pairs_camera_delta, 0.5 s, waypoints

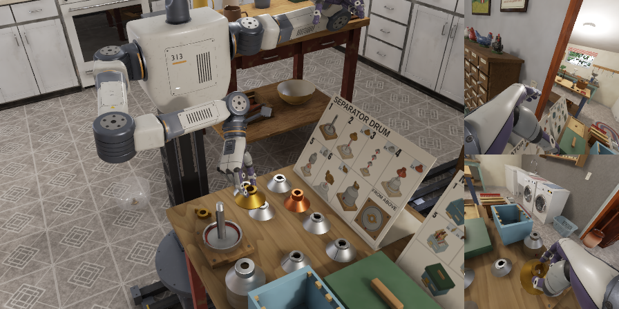R 45 89 1114, 39 84 37, -44 52 -73, 18, tips 15 24 124, 14 69 125, 7 45 63, -10 42 56, -22 41 51. L 280 -371 1115, 6 92 -39, -95 17 26, 96, tips 15 12 123, 21 -106 124, 4 -106 125, -13 -107 122, -28 -104 102. Camera 913, -5 -81 -58

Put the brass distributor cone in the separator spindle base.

R: position x=-66 y=-8 z=-22 rotation rx=+1.3 ry=+16.9 rz=+12.2 grip=-15 thumb thumb_x=+1 thumb_y=+13 thumb_z=-3 index index_x=+2 index_y=-12 index_z=-3 middle middle_x=+0 middle_y=+0 middle_z=+0 ring ring_x=+0 ring_y=+0 ring_z=+0 little little_x=+1 little_y=-1 little_z=+1 | L: position x=+0 y=+0 z=+0
